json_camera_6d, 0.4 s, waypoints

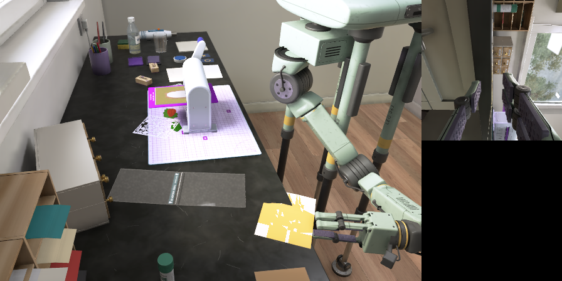R 256 200 786, -99 -7 11, -1 -83 -56, 32. Camera 1507, 0 -83 -56
{"arm": {"position": [0.256, 0.200, 0.786], "rotation": [-0.130, 0.558, -0.820, -0.007, -0.827, -0.562], "gripper": 0.032}}

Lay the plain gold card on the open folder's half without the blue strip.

{"arm": {"position": [0.236, 0.186, 0.808], "rotation": [-0.134, 0.554, -0.822, 0.002, -0.829, -0.559], "gripper": 0.032}}
